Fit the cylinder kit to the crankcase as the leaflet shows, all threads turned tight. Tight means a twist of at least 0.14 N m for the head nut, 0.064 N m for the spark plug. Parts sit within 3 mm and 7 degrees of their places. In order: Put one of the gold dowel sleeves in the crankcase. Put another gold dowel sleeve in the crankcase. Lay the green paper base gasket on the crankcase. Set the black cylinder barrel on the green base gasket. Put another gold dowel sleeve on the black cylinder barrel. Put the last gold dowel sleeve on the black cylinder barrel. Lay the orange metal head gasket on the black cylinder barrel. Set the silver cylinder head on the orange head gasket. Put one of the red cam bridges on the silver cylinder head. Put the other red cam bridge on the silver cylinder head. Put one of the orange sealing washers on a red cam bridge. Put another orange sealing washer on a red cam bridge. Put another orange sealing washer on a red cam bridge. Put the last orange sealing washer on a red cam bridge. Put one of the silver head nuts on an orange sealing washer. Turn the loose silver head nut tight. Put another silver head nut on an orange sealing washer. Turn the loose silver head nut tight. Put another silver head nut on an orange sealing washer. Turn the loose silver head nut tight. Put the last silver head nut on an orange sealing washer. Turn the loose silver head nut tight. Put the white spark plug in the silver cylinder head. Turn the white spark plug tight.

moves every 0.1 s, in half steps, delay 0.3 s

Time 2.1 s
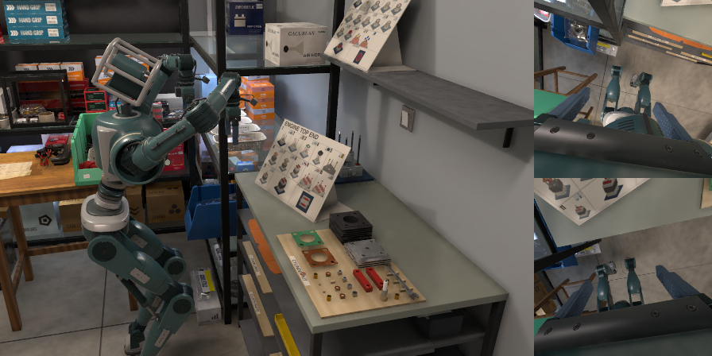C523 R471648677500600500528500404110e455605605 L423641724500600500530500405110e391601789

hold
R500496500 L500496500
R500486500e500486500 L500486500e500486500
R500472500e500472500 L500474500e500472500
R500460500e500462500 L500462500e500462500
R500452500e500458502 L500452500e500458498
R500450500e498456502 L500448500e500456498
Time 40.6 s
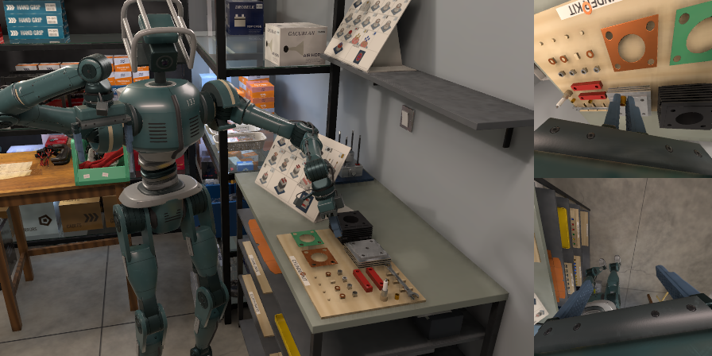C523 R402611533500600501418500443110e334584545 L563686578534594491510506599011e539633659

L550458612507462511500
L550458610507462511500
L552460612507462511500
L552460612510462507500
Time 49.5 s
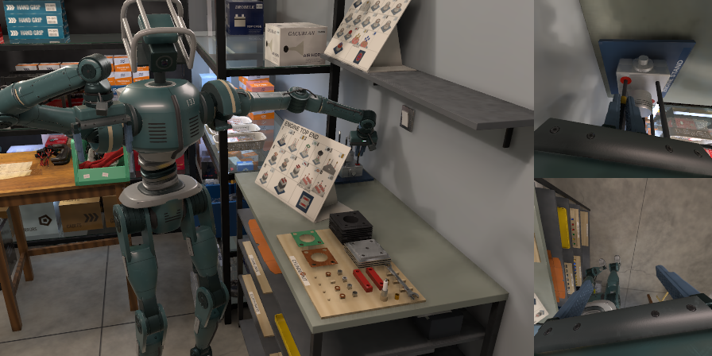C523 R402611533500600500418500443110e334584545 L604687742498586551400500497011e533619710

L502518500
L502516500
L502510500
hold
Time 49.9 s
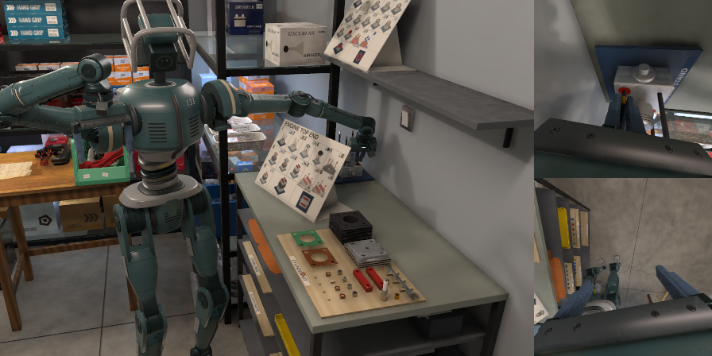C523 R402611533500600500418500443110e334584545 L604692742498585552400500496011e534622708

hold
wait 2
L502502500500500500508
hold
hold
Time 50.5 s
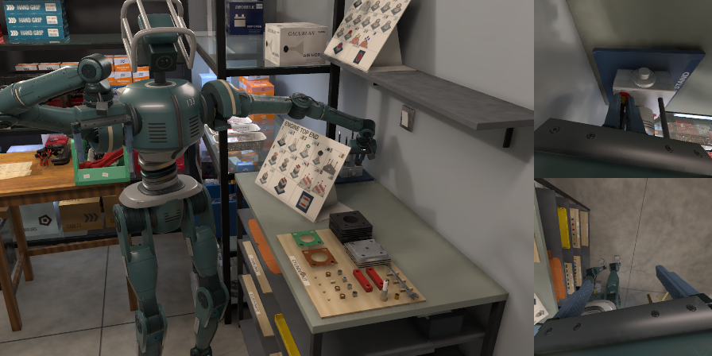C523 R402611533500600500418500443110e334584545 L604693742498586552400500496011e534623707

L500498500
L498486498
L498464494
L500442494
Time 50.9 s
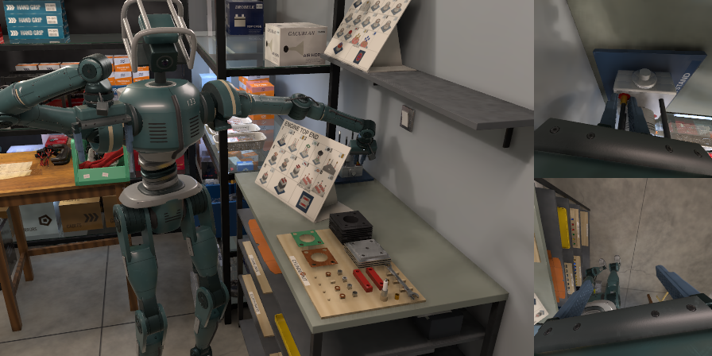C523 R402611533500600500418500443110e334584545 L604694742498586552400500496019e534623707

L500426496
L500418498
L500414500
L498414498
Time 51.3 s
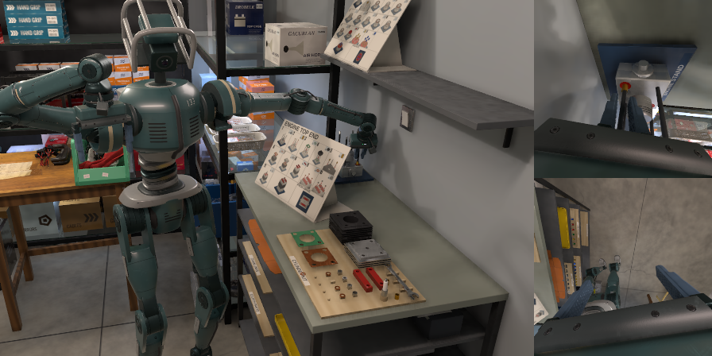C523 R402611533500600500418500443110e334584545 L604682741499585552400501496019e532617712

L498414496
L492428475498500500540
L483456437492500497540
L475480402490498495540
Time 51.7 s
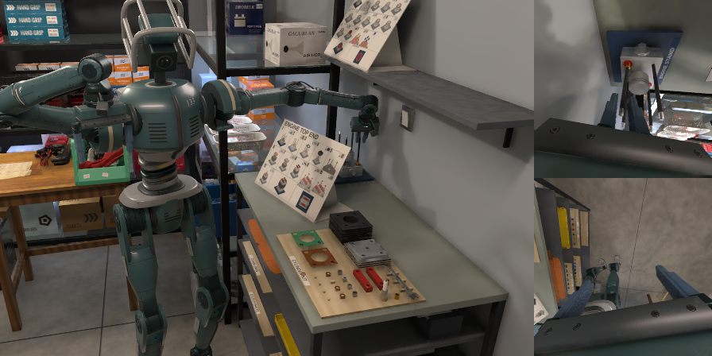C523 R402611533500600500418500443110e334584545 L604663740499585552400501496019e530612716

L475494382488496495540
L483504372488496493540
L500510368486496493540
L512514367486494495538
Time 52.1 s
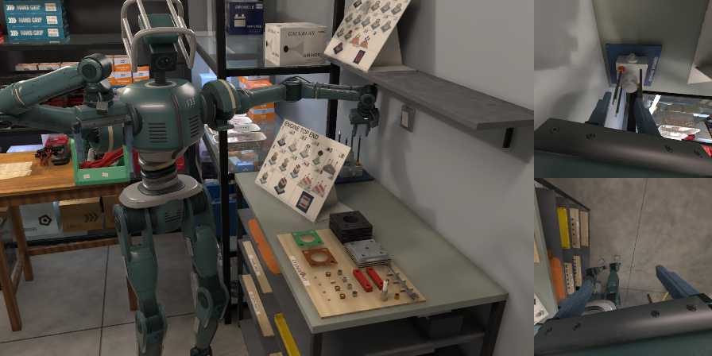C523 R402611533500600500418500443110e334584545 L599657722502588547400504495049e527609719

L524516369486492495500
L530516370484492493500e538530425
L529518372485492491500e536522418
L522518371487492491500
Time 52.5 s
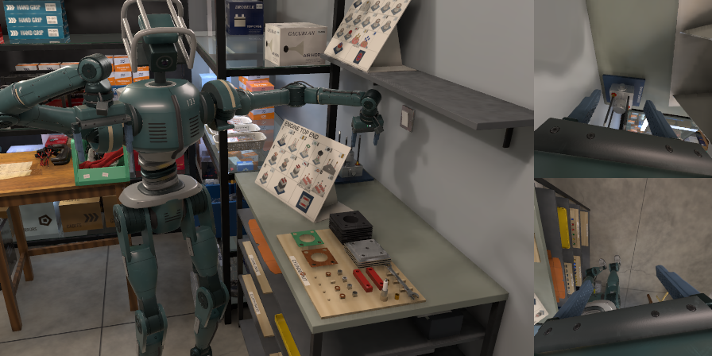C523 R402611533500600500418500443110e334584545 L602659694505592538401509490085e534615709

L507522372486492493500
L489522375486494495500
L469524379488496499500
L448526384490498501500
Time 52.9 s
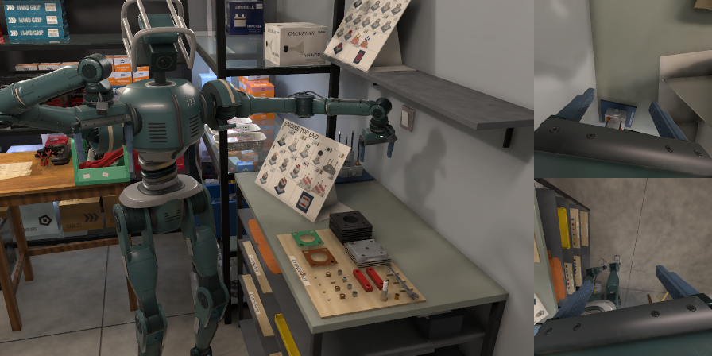C523 R402611533500600500418500443110e334584545 L606664666508596528402513483096e540620692

L432526393490498503500
L421528402490498503500
L417528406492498503500e497518486
L414528409492498503500e500516478
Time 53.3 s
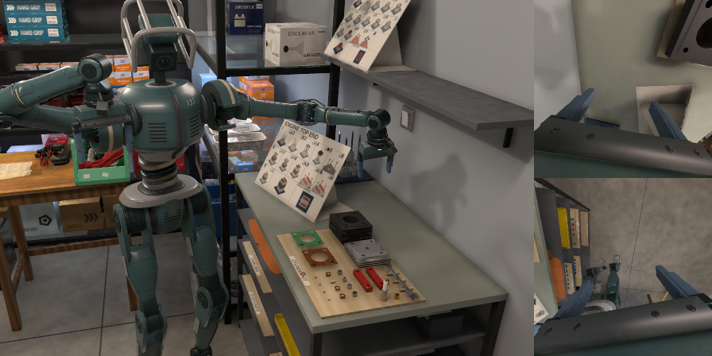C523 R402611533500600500418500443110e334584545 L596669641508598520403512479096e541625683

L410528411492498503500
L406530415492498505500
L404532419492498505500
L404534421494498506500
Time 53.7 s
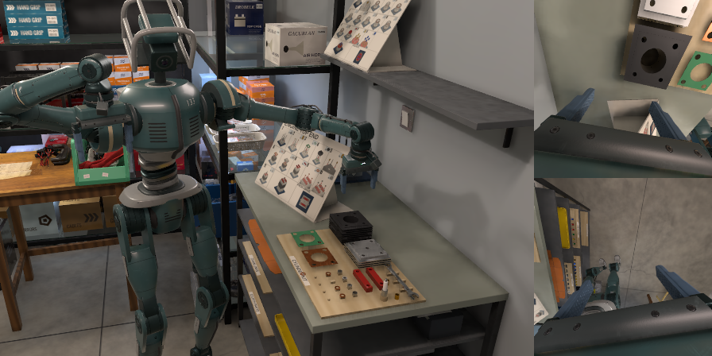C523 R402611533500600500418500443110e334584545 L578675621506599514403509477096e541629679

L404536421492498505500
L407544425503498508500
L412554437525498512500
L431562451539498515500e472516384
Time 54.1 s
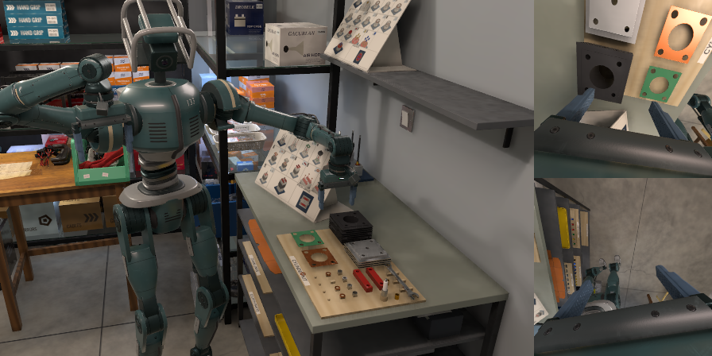C523 R402611533500600500418500443110e334584545 L557683603502600508403504475096e539636670

L456568469541500513500e470500391
L479562486531500508500
L490554495516500503500
L498538500
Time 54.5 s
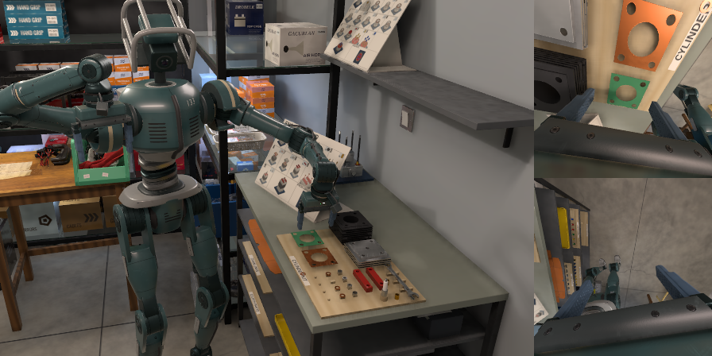C523 R402611533500600501418500443110e334584545 L543696592492595531403501474096e534640648

hold
L500504500
hold
hold
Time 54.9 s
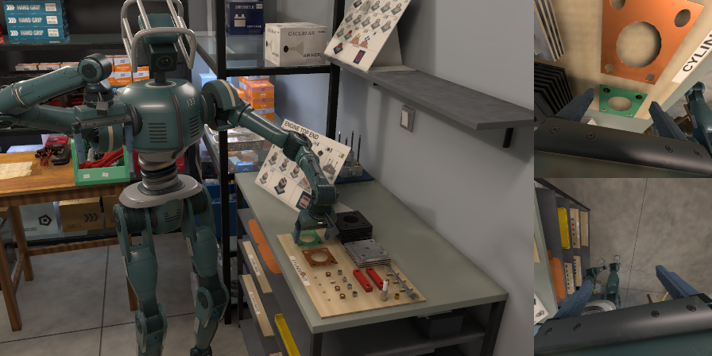C523 R402611533500600500418500443110e334584545 L541704592491592538403501474096e530642642

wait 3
L500508504500500502500
L499516510
L499520508
L500516502
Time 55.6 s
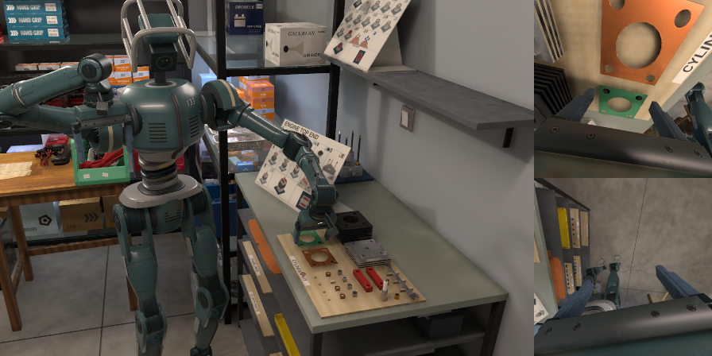C523 R402611533500600500418500443110e334584545 L541705592490592538403500474096e530643643

L500510500
hold
hold
L500500500500498500489
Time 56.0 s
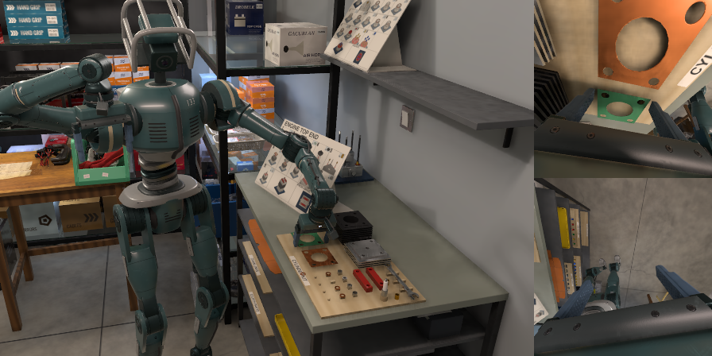C523 R402611533500600500418500443110e334584545 L541708593490592538403500474096e530644643

hold
hold
hold
L500498500
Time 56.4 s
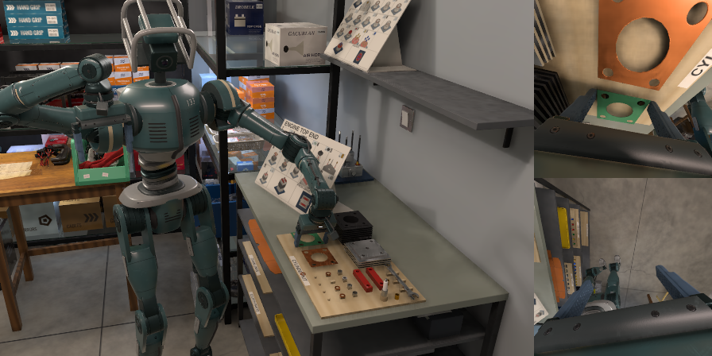C523 R402611533500600500418500443110e334584545 L541708593490592538404500474088e530644643

L500484500
L500468500
L500464500
L500470500
L500482500
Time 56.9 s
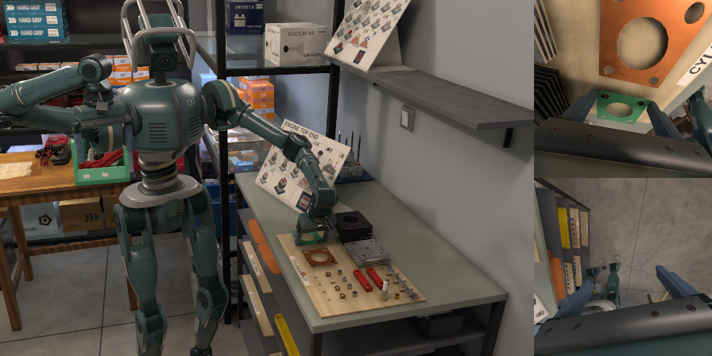C523 R402611533500600500418500443110e334584545 L541705593490592538404500474088e531643644

hold
hold
L500500500
hold
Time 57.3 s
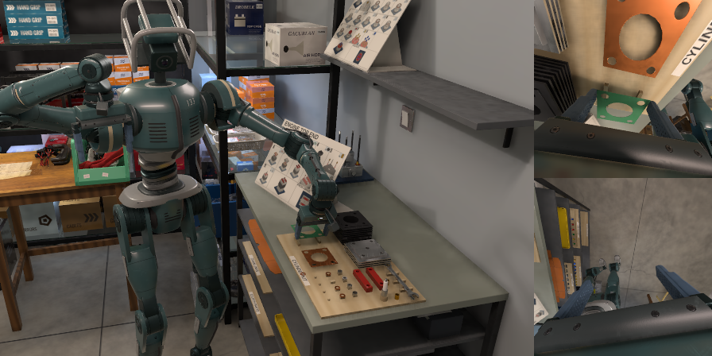C523 R402611533500600500418500443110e334584545 L541701593490592538404500473088e532642644

hold
L508478507494502498500e514484521
L521452516488502493500e531462544
L542430529483502487500e537454565
L561420541481504485500e534456577
L585424548487508487500
L600434552495510488500
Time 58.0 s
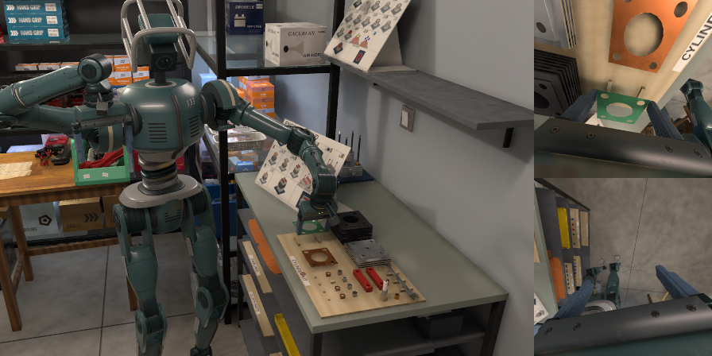C523 R402611533500600501418500443110e334584545 L544694595494594533403502475088e537636653

L610450552501510488500
L614460553503512490500
L616468559503512490500
L616472565503510490500
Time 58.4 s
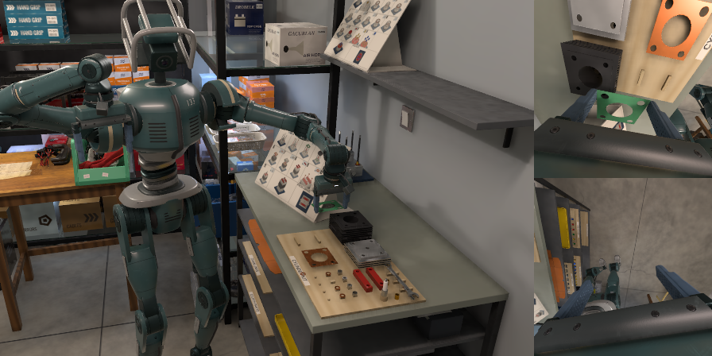C523 R402611533500600501418500443110e334584545 L563679606506597525403511480088e541627664

L607474576505510490500
L596474587505508490500e505476534
L581478600506504494500e505478538
L568480611508500499500e503482540
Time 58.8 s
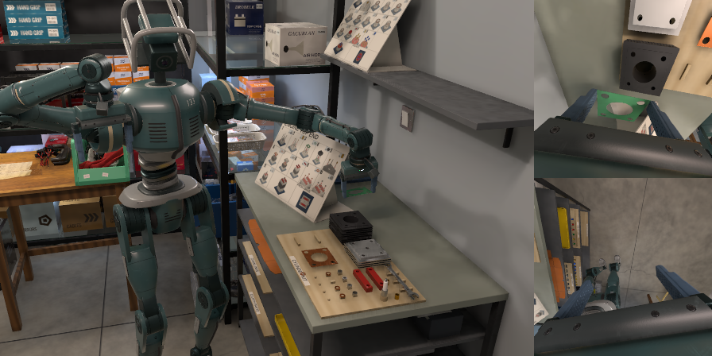C523 R402611533500600500418500443110e334584545 L588672619514595526402517488088e542623669

L551484620510498501500
L537484625510496501500
L523484628510496501500
L515480629510496501500
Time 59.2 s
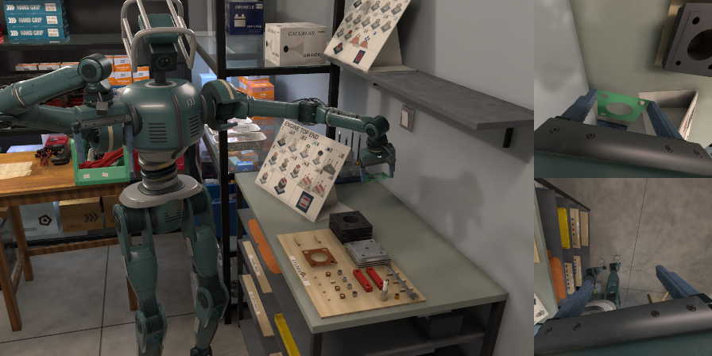C523 R402611533500600500418500443110e334584545 L604667642516594531402520492088e542619679

L504478631512494503500
L494474630512492505500
L486472629514492507500
L480470629514490507500
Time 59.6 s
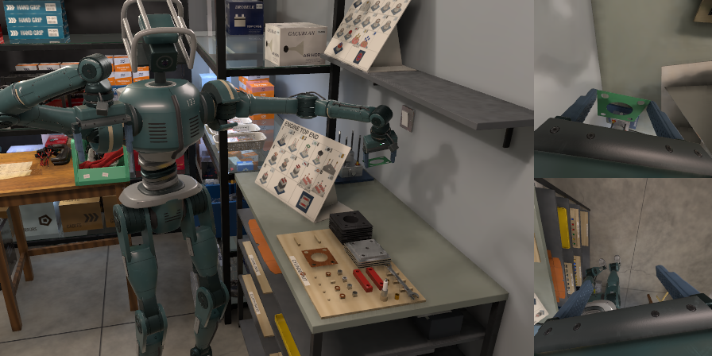C523 R402611533500600500418500443110e334584545 L608663670514591539402520490088e540617694

L476474629514490507500
L474478630512490507500
L474488628505490508500
L475498626497490510500
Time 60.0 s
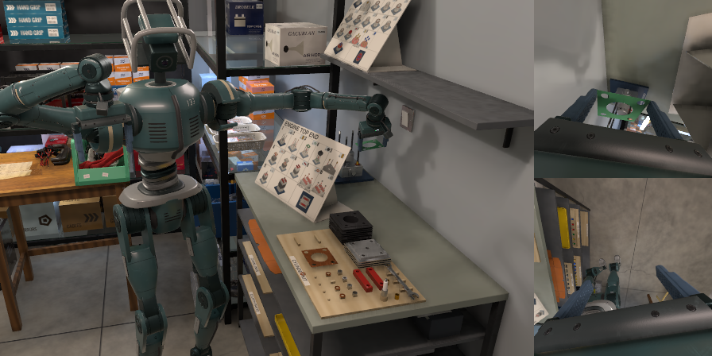C523 R402611533500600501418500443110e334584545 L605656698507587548402516485088e534614708

L477510619487490511500
L480518605479490512500
L484518579481494511500
L490514551488496505500
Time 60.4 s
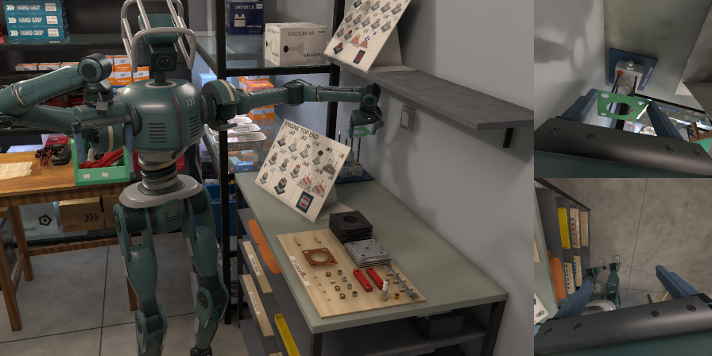C523 R402611533500600501418500443110e334584545 L599654725498587550403510478088e528611718

L496508524494498502500
hold
hold
L500500500
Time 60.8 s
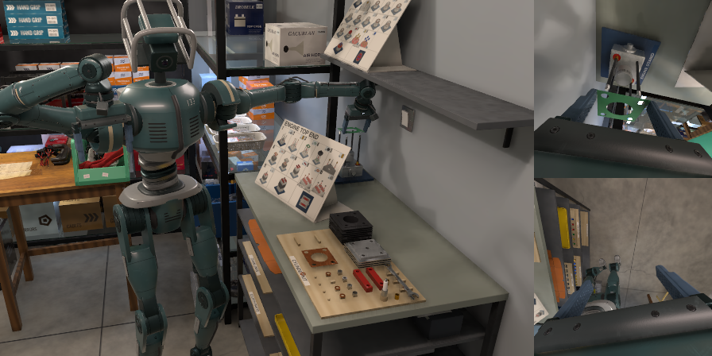C523 R402611533500600500418500443110e334584545 L596658741490592538404500473088e527611720

hold
hold
hold
hold
hold
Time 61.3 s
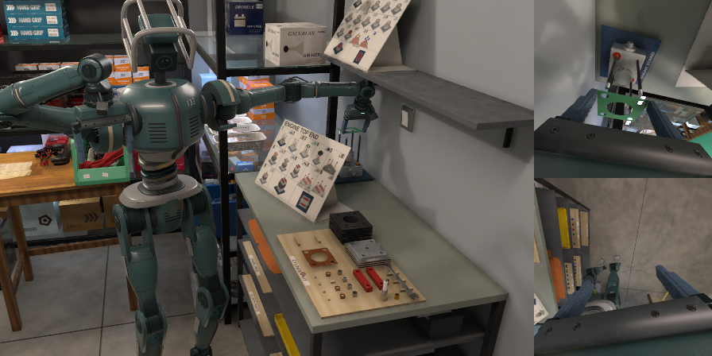C523 R402611533500600500418500443110e334584545 L596658741490592538404500473088e527611720

L500502498502500502500
L502506498506500504500
L502508498510500505500
L500508498510500505500
L500508498508500505500
L500508498
L500508498
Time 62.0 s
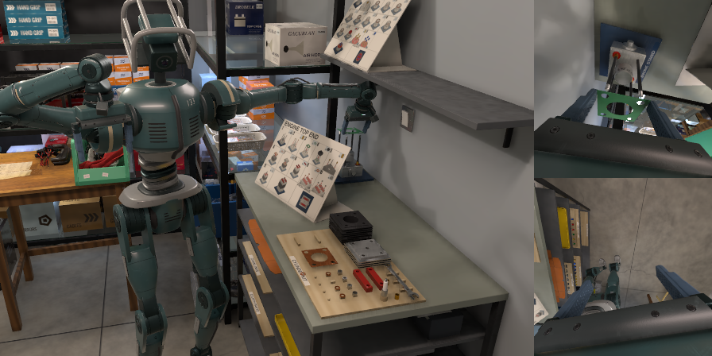C523 R402611533500600500418500443110e334584545 L596659741487590542404499473088e528612718

L500508500
L500508502
L500506502
L500506500
